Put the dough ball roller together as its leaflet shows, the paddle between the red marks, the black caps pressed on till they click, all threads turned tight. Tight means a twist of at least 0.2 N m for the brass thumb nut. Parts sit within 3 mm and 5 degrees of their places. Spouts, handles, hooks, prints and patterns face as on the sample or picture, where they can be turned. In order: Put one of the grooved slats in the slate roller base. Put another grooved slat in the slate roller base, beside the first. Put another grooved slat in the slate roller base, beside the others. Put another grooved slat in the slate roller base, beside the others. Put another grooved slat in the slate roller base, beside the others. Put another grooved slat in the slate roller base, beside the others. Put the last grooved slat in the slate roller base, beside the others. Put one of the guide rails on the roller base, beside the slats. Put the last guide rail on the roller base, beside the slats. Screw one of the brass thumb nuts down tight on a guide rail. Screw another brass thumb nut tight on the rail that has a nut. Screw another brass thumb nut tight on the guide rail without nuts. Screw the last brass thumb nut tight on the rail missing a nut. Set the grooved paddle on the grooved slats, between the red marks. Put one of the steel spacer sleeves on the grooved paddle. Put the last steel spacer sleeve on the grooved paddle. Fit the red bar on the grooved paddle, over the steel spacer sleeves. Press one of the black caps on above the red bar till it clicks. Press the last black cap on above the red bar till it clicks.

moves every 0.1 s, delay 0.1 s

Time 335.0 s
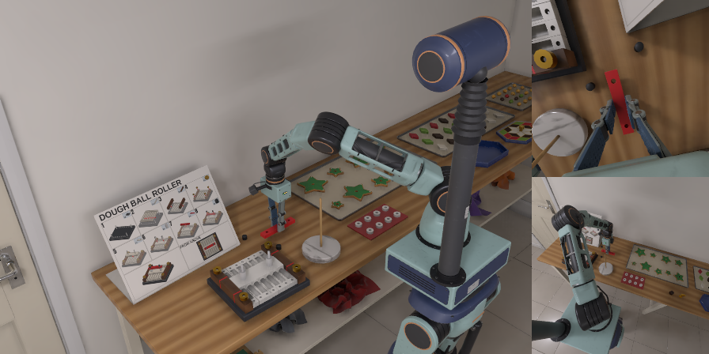C531 R493788642500600500438500578023e531670580

R492450471500501499500
R488460458500502499500
R486471449
R484484444499502500500
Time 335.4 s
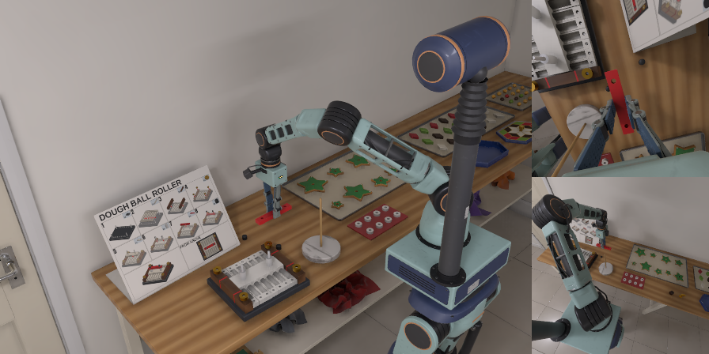C531 R489768631500600501439499579023e537658568

R483493441499502500500
R483499441e505499466
R483500442499502500500e504502467
R484502445
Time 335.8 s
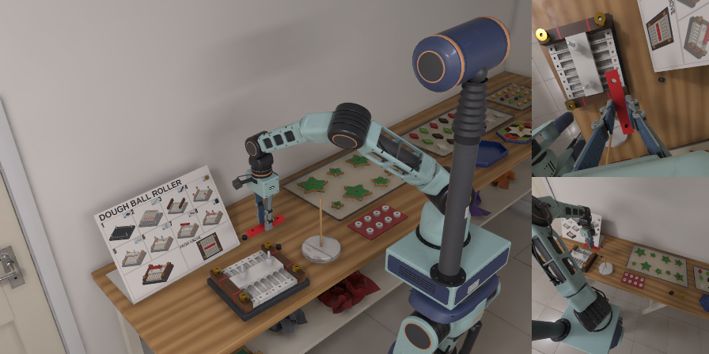C531 R483763606500600501441500580023e541654553

R486503451499501500500
R488505460499501500500
R491506468
R495508482
